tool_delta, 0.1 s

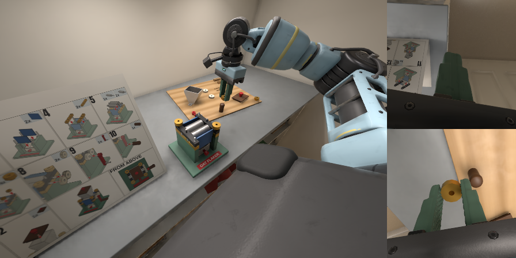R 126 267 471, 0 100 0, -43 0 90, 24. L -433 139 -142, 0 100 0, -89 0 -45, 0. Base. Head -42 44. Camera 386, 0 69 72, 100 0 0

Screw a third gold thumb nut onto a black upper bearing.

R522491491500500451476 L500500500500500500501 B500500500
